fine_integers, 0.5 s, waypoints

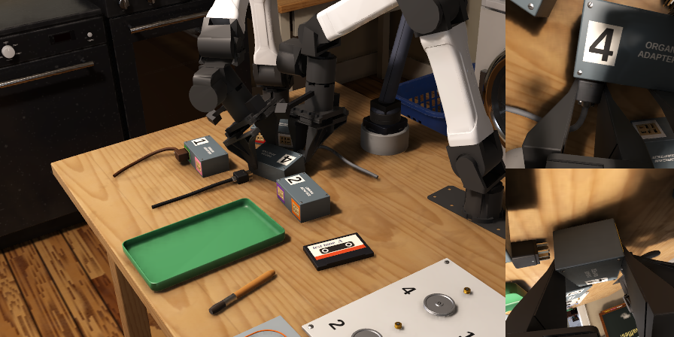R 256 -85 33, -31 49 -81, -95 -26 20, 61. L 198 -31 36, 14 4 -99, 19 -98 -1, 24. Camera 938 919 682, -48 -73 -49, -81 58 -7
25592,-8539,3347,-21820,17794,8571,6072,19846,-3103,3559,-30922,-2958,-2311,2408

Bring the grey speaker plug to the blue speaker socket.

25562,-8504,3362,-21878,17780,8486,5591,19883,-3148,3512,-30862,-3394,-2258,1408
